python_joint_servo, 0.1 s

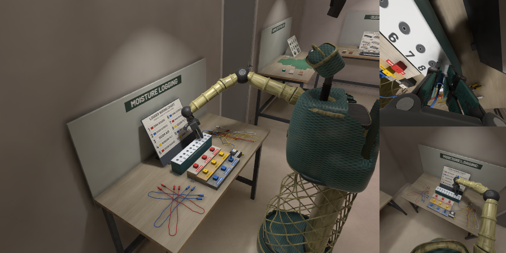R joints 107 10 48 71 128 83 11, 821 -34 126, -31 -20 -93, 55 -84 -1, 15. Torso joints 728. Base. Camera 210 1427 1166, 36 -77 -52, -92 -40 -5
arm.servo_j([1.875, 0.167, 0.844, 1.233, 2.231, 1.456, 0.200])
arm.gripper.move(0.015)
torso.move(0.728)
base.move(0.000, 0.000, 0.000)

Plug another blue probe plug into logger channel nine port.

arm.servo_j([1.874, 0.165, 0.843, 1.230, 2.232, 1.459, 0.199])
arm.gripper.move(0.027)
